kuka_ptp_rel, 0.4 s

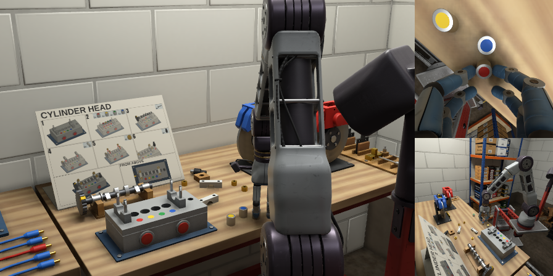R joints 96 19 123 0 38 9, 271 -437 27, 0 0 -100, -26 -97 0, 23, tips 18 -19 147, 18 20 147, -18 19 147, -18 -19 147. Torso joints 277. Base. Camera 550 650 591, -11 -95 -30, -99 12 -1

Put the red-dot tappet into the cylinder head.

PTP_REL {A1 -0.06, A2 -0.12, A3 -0.21, A4 0.00, A5 0.33, A6 0.06}
GRIP(2.7)
SET_thumb({thumb_x 0.0, thumb_y 21.1, thumb_z -9.0})
SET_index({index_x 0.0, index_y -29.9, index_z -13.8})
SET_middle({middle_x 0.0, middle_y -28.2, middle_z -12.5})
SET_ring({ring_x 0.0, ring_y 28.2, ring_z -12.5})
